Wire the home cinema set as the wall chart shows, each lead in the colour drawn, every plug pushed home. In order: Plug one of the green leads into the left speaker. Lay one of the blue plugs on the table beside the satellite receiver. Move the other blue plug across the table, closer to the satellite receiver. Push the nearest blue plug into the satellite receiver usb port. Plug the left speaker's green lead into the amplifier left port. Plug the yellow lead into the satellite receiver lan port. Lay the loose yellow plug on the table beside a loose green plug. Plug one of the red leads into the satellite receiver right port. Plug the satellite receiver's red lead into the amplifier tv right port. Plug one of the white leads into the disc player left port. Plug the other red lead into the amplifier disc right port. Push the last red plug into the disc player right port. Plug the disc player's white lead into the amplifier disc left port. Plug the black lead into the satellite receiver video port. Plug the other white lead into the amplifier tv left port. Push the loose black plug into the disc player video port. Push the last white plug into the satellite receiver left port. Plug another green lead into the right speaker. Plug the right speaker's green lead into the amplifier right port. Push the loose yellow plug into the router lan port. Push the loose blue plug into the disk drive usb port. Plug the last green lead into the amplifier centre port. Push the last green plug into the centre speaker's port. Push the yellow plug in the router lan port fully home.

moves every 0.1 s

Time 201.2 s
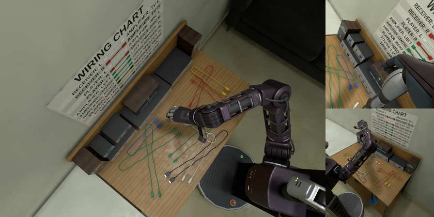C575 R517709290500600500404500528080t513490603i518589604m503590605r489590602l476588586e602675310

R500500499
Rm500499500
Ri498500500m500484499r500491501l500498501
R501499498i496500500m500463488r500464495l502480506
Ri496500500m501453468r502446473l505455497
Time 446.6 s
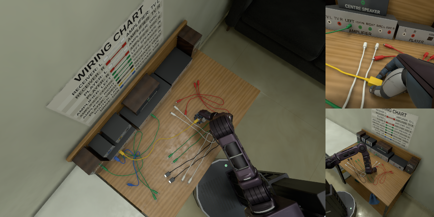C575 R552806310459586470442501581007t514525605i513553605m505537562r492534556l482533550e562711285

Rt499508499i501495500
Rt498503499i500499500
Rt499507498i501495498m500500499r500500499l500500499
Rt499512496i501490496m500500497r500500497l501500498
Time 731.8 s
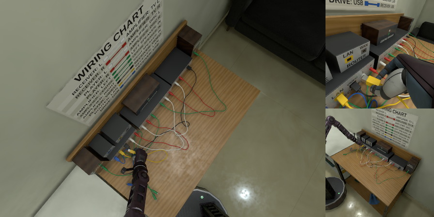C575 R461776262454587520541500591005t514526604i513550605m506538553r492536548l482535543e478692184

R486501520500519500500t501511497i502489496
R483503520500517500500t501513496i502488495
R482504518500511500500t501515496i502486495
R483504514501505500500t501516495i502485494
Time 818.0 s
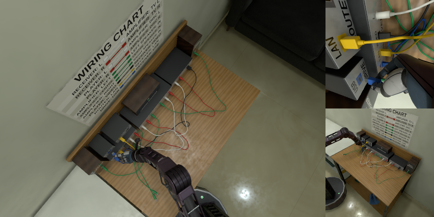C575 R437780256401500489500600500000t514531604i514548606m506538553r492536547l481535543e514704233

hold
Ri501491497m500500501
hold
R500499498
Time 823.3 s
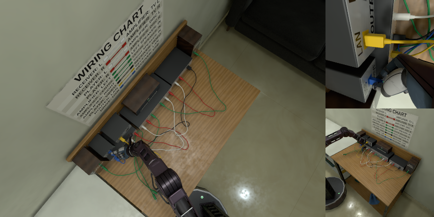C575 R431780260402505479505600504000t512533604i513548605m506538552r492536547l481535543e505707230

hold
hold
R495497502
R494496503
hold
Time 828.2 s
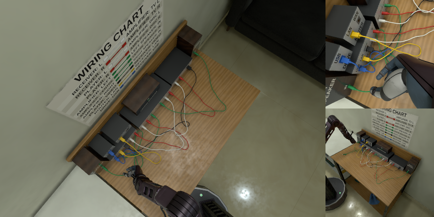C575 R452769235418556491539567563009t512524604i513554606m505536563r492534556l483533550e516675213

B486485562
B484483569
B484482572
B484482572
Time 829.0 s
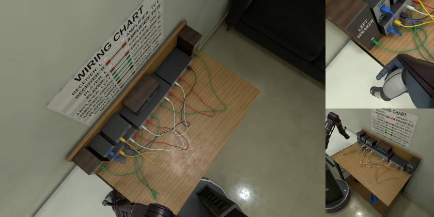C575 R429769201427556461513567573009t512524604i513554606m505536563r492534556l483533550e496675204

B494494524
hold
hold
hold
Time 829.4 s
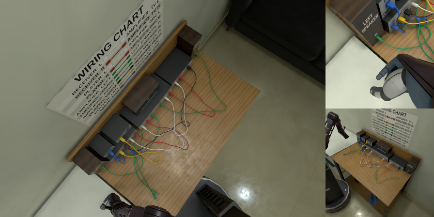C575 R428769198429556459511567573009t512524604i513554606m505536563r492534556l483533550e494675203

hold
hold
R507502501502508499500e497498490
R514504501503515499500e493495478
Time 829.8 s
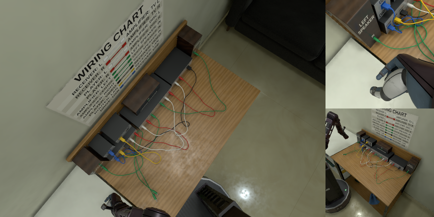C575 R429770199426558465517566573009t512524604i513554606m505536563r492534556l483533550e494674202

R516504500504518498500e490493467
R514504500504519498500e487495457
R513505500503519498500e486497448
R512505500503518497500
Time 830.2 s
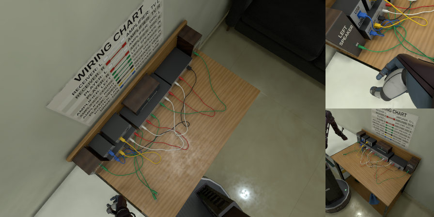C575 R435772200421561489539562569009t512524604i513554606m505536563r492534556l483533550e489672184

R512504500503518496500
R512503500503518496500e490510440
R509503500502517498500e493513450
R507503500502515498500e496508480
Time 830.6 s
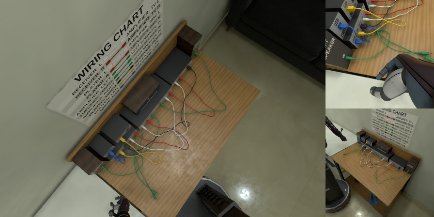C575 R439774201424564512558557558009t512524604i513554606m505536563r492534556l483533550e485675161

R508503501502515497500e497500511
R510503501501517496500e497497525
R510503501501519497500e496501518
R510503499501519496500e494505506
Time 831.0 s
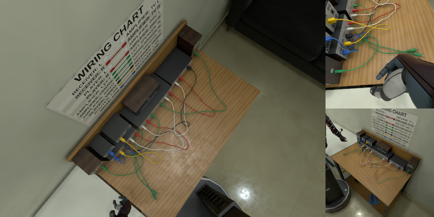C575 R443775202433567532574553543009t512524604i513554606m505536563r492534556l483533550e484676166

R509503499501518496500e493506499
R509503500501518496500e492507500
R508503501500519496500e492508499
R508503501500519496500e492509496
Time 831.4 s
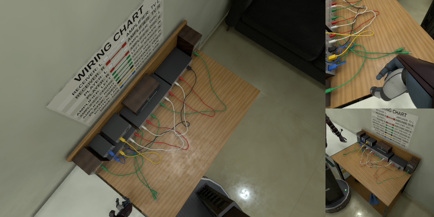C575 R447777203449571549586548520009t512524604i513554606m505536563r492534556l483533550e481678165

R508503501500518496500e492511494
R508502501500518496500e492511493
R508502501500519496500e491511494
R507503501499519496500e491512495
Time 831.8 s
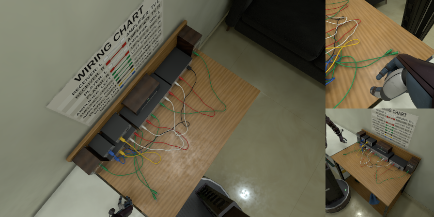C575 R451778204469574560591542496009t512524604i513554606m505536563r492534556l483533550e478683162

R507503502499518497500e491513495
R507503502499518497500e491513495
R508502502498518496500e490514496
R508503502498518496500e491512503
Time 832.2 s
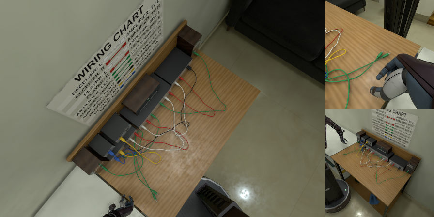C575 R454780205490576564588536470009t512524604i513554606m505536563r492534556l483533550e474688160

R507503502498518497500e492510511
R507503502497519497500
R508502503497519497500
R508502503497518497500
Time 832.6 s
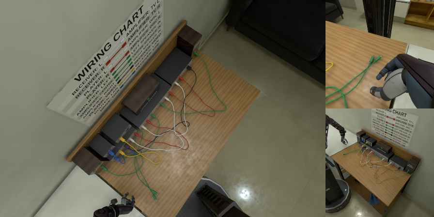C575 R458781206511579560578531445009t512524604i513554606m505536563r492534556l483533550e471692166

R508503503497518498500
R508503503497518498500
R508503503497518498500
R508503503497518498500
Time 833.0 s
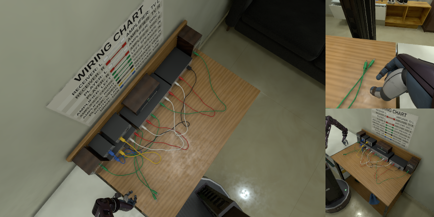C575 R461783207529581551561525425009t512524604i513554606m505536563r492534556l483533550e469695173

R508502503496519499500e499504525
R509502504496519499500e500503526
R510503504496518499500e502502527
R509503503496518499500e504502528
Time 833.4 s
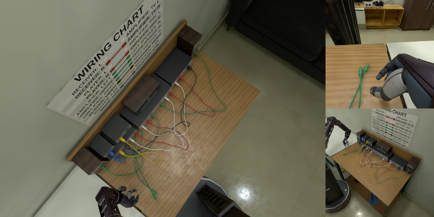C575 R465784208543583536538520410009t512524604i513554606m505536563r492534556l483533550e469696184

R509503504496518499500e504503526
R510503504496519500500
R510503504496519500500
R510504504496518500500
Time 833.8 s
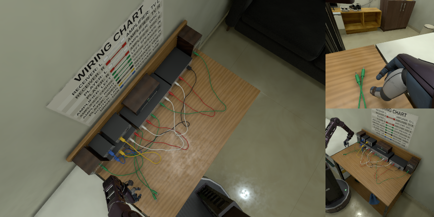C575 R469786209551584517511514402009t512524604i513554606m505536563r492534556l483533550e471696194

R511504503496518501500
R511504503497518501500
R512504504497518501500
R512505504496518502500
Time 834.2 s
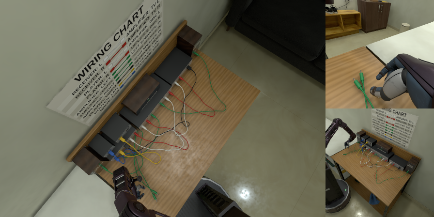C575 R474788211552585498484508402009t512524604i513554606m505536563r492534556l483533550e474697202

R512505503496518502500
R512506503497518502500e511502521
R512508501497519502500
R512511499497518502500
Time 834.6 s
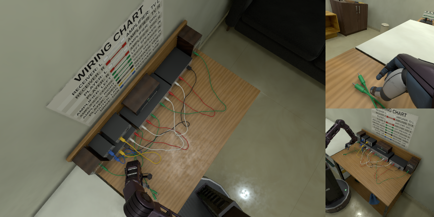C575 R479791211546586480457502410009t512524604i513554606m505536563r492534556l483533550e479697210

R509510498498515502500e503508512
R504505498e499506504
R501501499
R500500499500500500500
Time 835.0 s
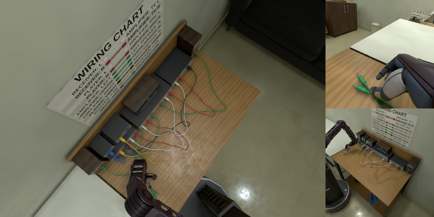C575 R480793211543587474448500414009t512524604i513554606m505536563r492534556l483533550e479699213

hold
R505502497500503500500t500498500i500503500
R514507492500510500500
R520511489500516500500
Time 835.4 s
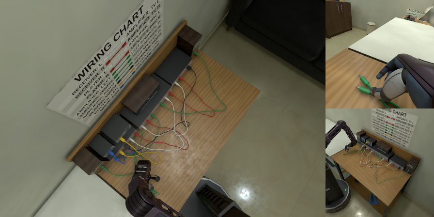C575 R484796208540586470440500420012t512522604i513557606m505536563r492534556l483533550e480699214

R521512490500518500500
R520513490500517500500e501510509
R520515489500515500500e499515509
R517517491500512500500e500517511
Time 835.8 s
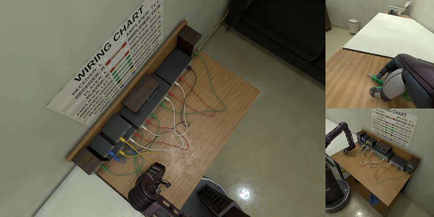C575 R492802204532586461422500437012t512522604i513557606m505536563r492534556l483533550e481703219

R510517494e500518510
R503513498e498514505
R496506502e497508500
R491502504e496503497
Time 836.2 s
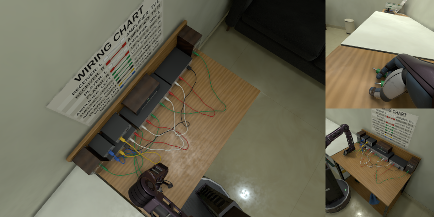C575 R493806204530586460420500439012t514522604i513556605m505536563r492534556l483533550e481708221

R489501506
R489501506
R489501506t498500500i499502500
R489501506t497500500
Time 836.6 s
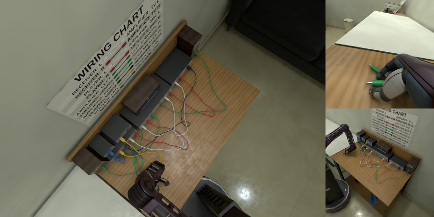C575 R488806207530586460420500440012t514522604i513556605m505536563r492534556l483533550e480709220

R489501506i499503500
R492501504
R500501500t496500500i498503500
R504501497
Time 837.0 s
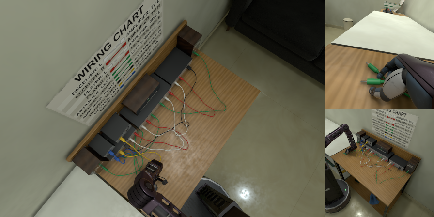C575 R486806208530586460420500440012t513523604i512558605m505536563r492534556l483533550e480709220

Rt496499500
hold
Ri500499500
Rt500502500i501496500r500500499l500500499
R500502498t501509498i502490498m500500498r500500498l500500498
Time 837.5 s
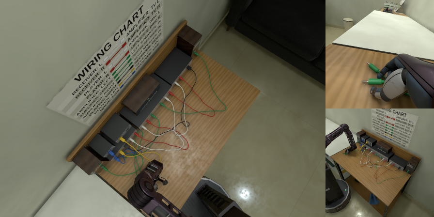C575 R487806208531586460420500439010t512523604i513556605m505536562r492534556l482533550e480708220

R498502497t500498500i500499500m500501500r499500500l499500500
R497502496t500496501i499503501l500500501
R497501497i499505501m500500501r500500501l500500501
R499501498t499494501
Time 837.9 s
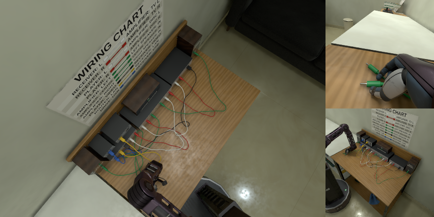C575 R486806207530586460420500440010t514523604i513555605m505537562r492534556l482533550e480708219

Ri500504501
Rt498495501i499504501
Rt498500501i499500501
Rt499503500i500496500
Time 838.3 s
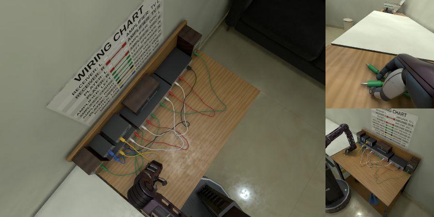C575 R486806207530586460420500440010t513523605i513555606m505536562r492534556l482533550e480708219

Rt499504500i500495500
Rt499506500i500493500
Ri500494500
Rt499505500i501493500
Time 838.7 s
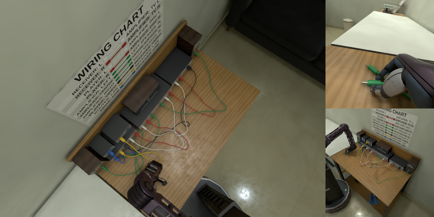C575 R486806207530586460420499440004t513527605i513551606m505536562r492534556l482533550e480708219

R501502499501500500500t499506500i501491499
Rt499504499i501493498
Rt500510496i502488495m500500498r500500498l500500499
Rt501516493i503483492m500500497l501500498
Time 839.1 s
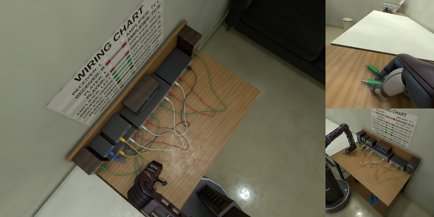C575 R486806207530587460420500440001t514528605i513548606m505537561r492534555l482533550e480708219

Rt501518493i503483493r500500497
R501499499t501517494m500500497l501500498
R501495499r500500498l500500498
R500491499t501516494i503485494m500500497r500500498l500500498
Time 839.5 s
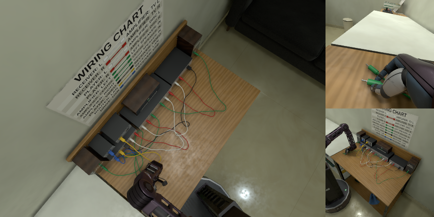C575 R486805207530587460420500440001t514528604i513548606m505537558r492533552l482533547e480708219

R500488499t500511497i502490497r500500498l500500498
R500486499t500508497i501492497m500500497r500500498
R500486499t500508498r500500498l500500498
R500491499r500501498l500501498
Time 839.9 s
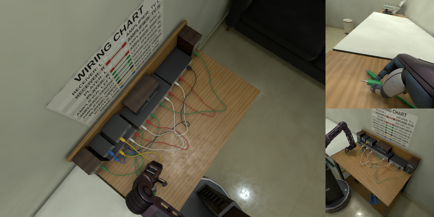C575 R486799207530587460420500440002t513528605i514548606m505537555r492533550l482533545e479703216

Rm500501499
hold
hold
R501490499500497500500t501509497r499501499l500501500
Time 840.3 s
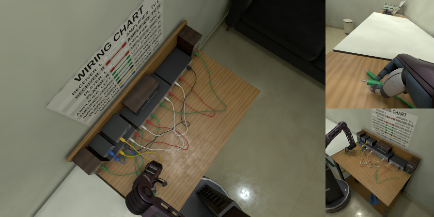C575 R486799207530587460421500439002t513528605i514548606m505538554r492534549l482534544e479703215

R500480499500492500500
R500477499500487500500e500483487
R500479500500483500500e505483492
R499482503500482500500e504487493
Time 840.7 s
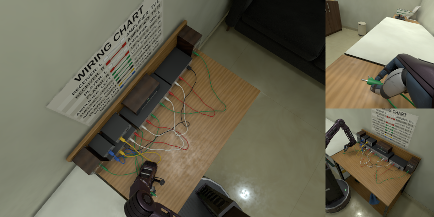C575 R486789207537587468435500424002t514528604i514548606m505538554r491535548l482535544e480696211

R500486504500481500500e499493491
R500488505500481499500e497497492
R499489505500481499500e501496497
R500490507500482500500e504495501
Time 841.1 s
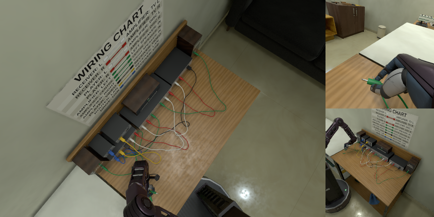C575 R486784210546587479459500409002t514528604i514548606m505538554r491535548l482535544e480693207

R500491508500482500500e501497499
R500492509500481500500
R500493509500481500500
R500494509500481500500
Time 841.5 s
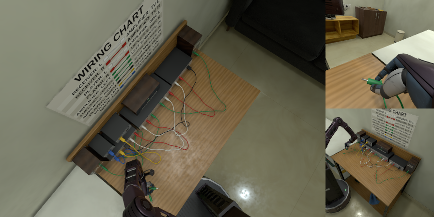C575 R486781215549587493486500401002t514528604i514548606m505538554r491535548l482535544e479692206

R499495510500482500500
R499496510500482500500
R499496510500481500500
R499496510500481500500
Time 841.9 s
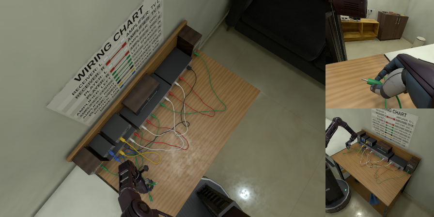C575 R485779221549587507514500401002t514528604i514548606m505538554r491535548l482535544e477692203

R499497511500482500500
R500498511500482500500e498502498
R499498511501482500500e499500497
R499498511501481500500
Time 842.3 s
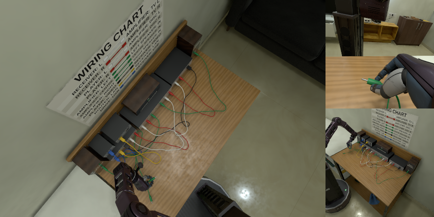C575 R484779226546587520540500408002t514528604i514548606m505538554r491535548l482535544e476693202

R499498511500481500500
R499498510500482500500
R499499511500482500500
R499499511500481500500
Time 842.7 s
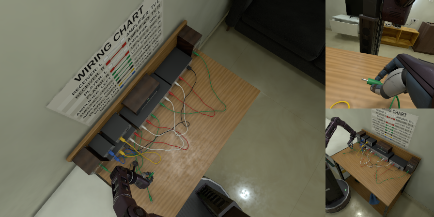C575 R484778232539587532564499423002t514528604i514548606m505538554r491535548l482535544e475693199

R499499511500481500500
R500499511501481500500
R500499511501481501500
R499499511500482501500
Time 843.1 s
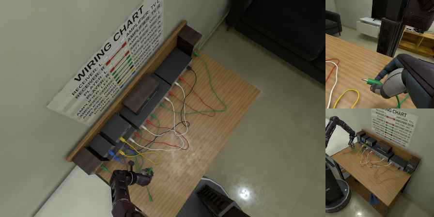C575 R483778237527587542583500444002t514528604i514548606m505538554r491535548l482535544e474692195

R499498512500482500500
R500499512500481500500
R500499512501481500500
R500498511501482500500i501492498r500501500
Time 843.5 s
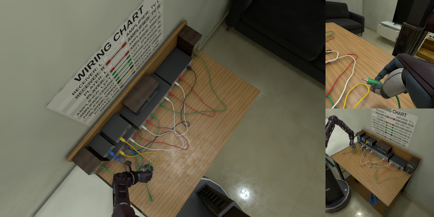C575 R482778243515587548595500470002t514528604i514548606m505538554r491535548l482535544e474691191

R500499511500482500500
R500499512500481500500
R499499511500482500500t500509498i501491497
R500499506500489500500t500511497i502489496m500500499
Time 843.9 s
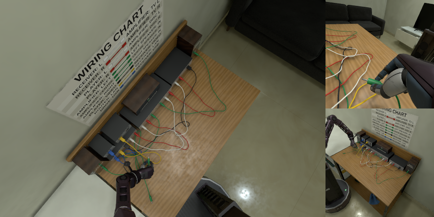C575 R481778248503587549600500495002t514528605i513548606m505538554r491536548l482535544e474689188

Rt500508498i502491497
hold
Ri501492497
Rm500500501
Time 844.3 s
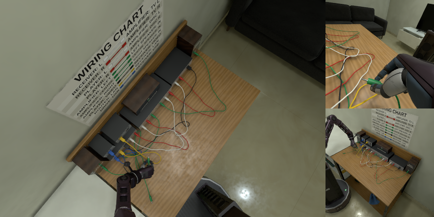C575 R481778248502587550600500497002t514528605i514548606m505538553r491536548l482535544e474689188

hold
hold
hold
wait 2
B498499500
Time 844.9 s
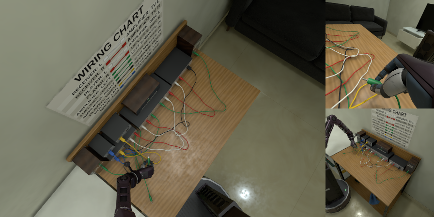C575 R481778248502587550600500496002t514528605i513549606m505538554r491536548l482535544e474689188

B491497500
B480494500
R502499502 B468490500
B458486500
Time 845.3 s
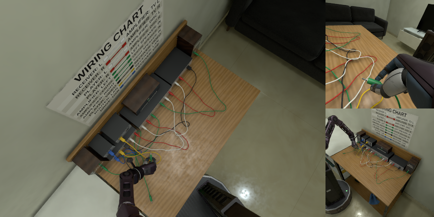C575 R485777255502587550600500496002t514528605i513549606m505538554r491536548l482535544e479689195

B450484500
B444482500
B440481500
B440480500
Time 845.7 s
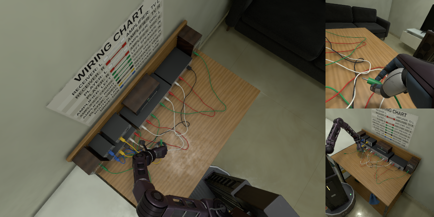C575 R500777276502587550600500496002t514528605i513548606m505538554r491536548l482535544e493689215

B439480500
B443481500
B447483500
B454485499
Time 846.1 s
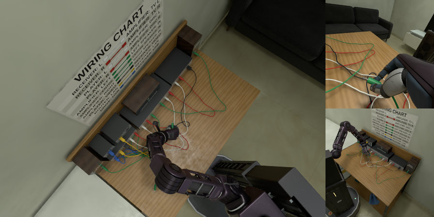C575 R515777298502587549600500496002t515528605i513548606m505538554r491536548l482535544e508689237

Rt498509497 B463488499
B472491500
B483495501
hold
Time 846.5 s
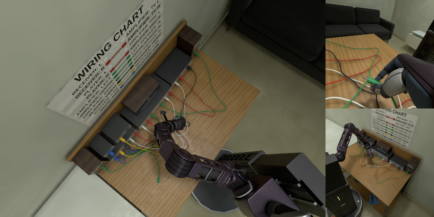C575 R523777310502587549600500496002t515528605i513548606m505538554r491536548l482535544e516689248

hold
hold
R501500500
hold
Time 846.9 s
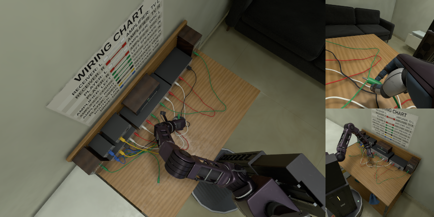C575 R523777309502587550600500496002t514528605i513548606m505538554r491536548l482535544e516689248

hold
hold
hold
hold
